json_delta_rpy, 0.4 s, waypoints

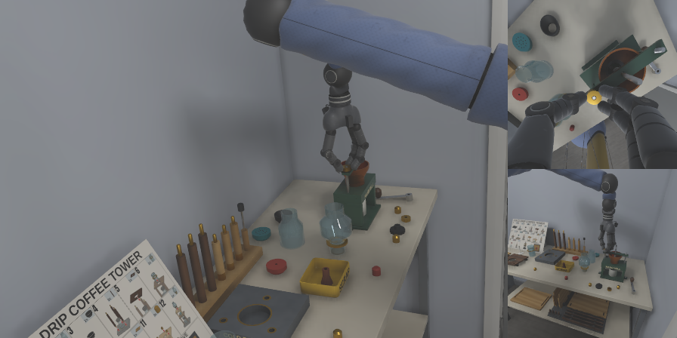R 423 -846 988, -1 0 -100, -89 -45 1, 19, tips 0 -21 177, 15 21 179, -15 20 178. Base. Camera 506 687 1620, 11 -92 -37, -99 -6 -13

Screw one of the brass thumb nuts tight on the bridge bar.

{"arm": {"position": {"x": 0.5, "y": -0.5, "z": -1.3}, "rotation": {"roll": 0.0, "pitch": 0.2, "yaw": 1.7}, "grip": 0.01, "thumb": {"thumb_x": 0.0, "thumb_y": 7.4, "thumb_z": -2.4}, "index": {"index_x": 0.0, "index_y": -5.0, "index_z": -1.9}, "middle": {"middle_x": 0.0, "middle_y": -5.1, "middle_z": -1.5}}}
